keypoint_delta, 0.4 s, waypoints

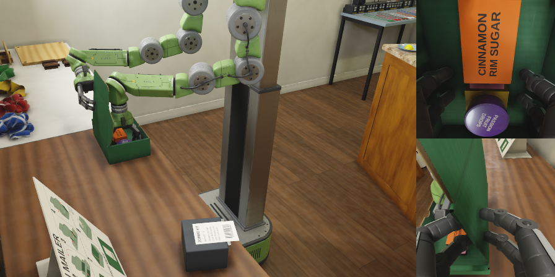R -429 646 1360, 41 50 -77, -88 -1 -47, 6, tips 19 -23 144, 18 -1 142, -18 3 144, -18 -16 144. L -314 783 1297, 0 100 0, 89 0 46, 89, tips 19 52 147, 18 -52 146, -18 -52 146, -18 54 146. Base. Camera 800, 2 50 87, 100 -3 0

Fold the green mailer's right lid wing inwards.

R493501530505499502497499498t500496499i500503499m500502498r500496500 L503518499504501504496501499t500500500i500496500m500503501r500479502 B500500500
